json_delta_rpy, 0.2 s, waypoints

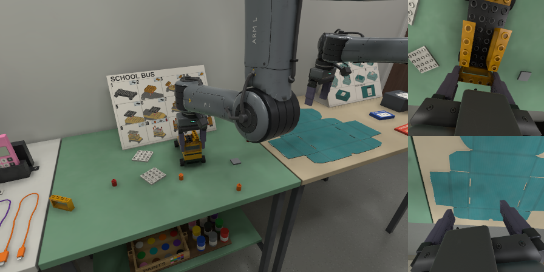R 170 -290 965, 0 0 -100, 0 -100 0, 94. L 312 209 867, 0 0 -100, -37 -93 0, 63. Base. Camera -282 600 1332, 69 -51 -51, -60 -80 0

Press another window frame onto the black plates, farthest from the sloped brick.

{"right": {"position": {"x": -0.1, "y": 0.1, "z": 0.0}}, "left": {"position": {"x": -0.1, "y": 0.5, "z": 0.0}, "grip": 0.83}}
